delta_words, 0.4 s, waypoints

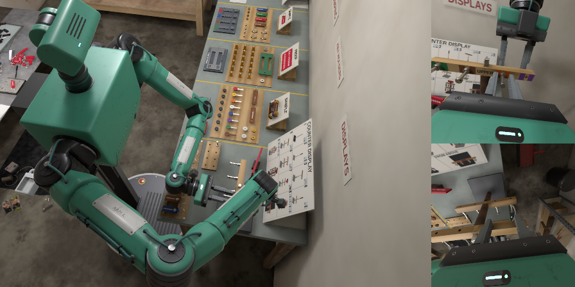R 107 1014 355, -20 98 3, -16 0 -99, 50. L 58 1021 391, 97 9 -23, -24 0 -97, 24. Base. Camera 1299, 1 85 52, 100 -1 0

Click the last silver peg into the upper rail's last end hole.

R right 0 tipaway 0 L left 4 away 1 tipaway 0 open 1 B500500500
